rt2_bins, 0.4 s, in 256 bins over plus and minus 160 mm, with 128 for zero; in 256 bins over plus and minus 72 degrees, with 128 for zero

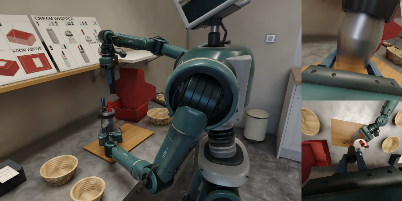R 502 -151 351, -1 -1 -100, -5 100 -1, 26. L 528 -123 82, 52 -85 -10, -85 -52 1, 77. Base. Camera 25 696 598, 29 -89 -35, -95 -30 -3

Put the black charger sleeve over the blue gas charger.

0 154 150 131 128 128 168 217 128 128 128 128 128 128 108 128 128 128
